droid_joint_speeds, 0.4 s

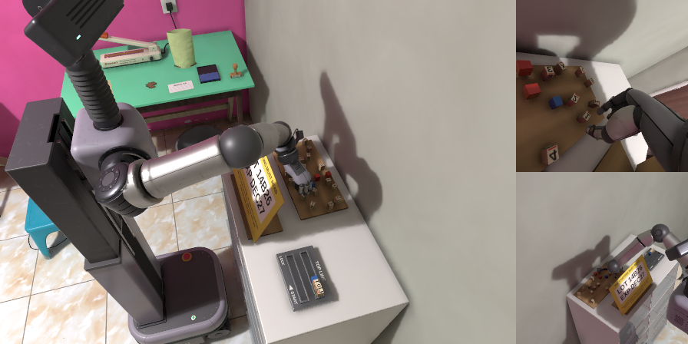R joints 116 10 43 92 90 77 -42, 526 -82 61, 0 0 -100, 42 -91 0, 13, tips 13 21 105, 13 57 105, 5 37 62, -8 34 55. Torso joints 814. Base. Camera 264 -672 899, 14 63 -76, 97 -23 -2

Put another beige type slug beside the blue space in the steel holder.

[-0.05, -0.01, -0.02, -0.09, -0.02, -0.03, -0.04, 0.84, 0.000, 0.000, 0.000, 0.000, 0.000, 0.000, 0.000, 0.000, 0.000, 0.000, 0.000, 0.000, 0.000, 0.000, 0.000, 0.000]
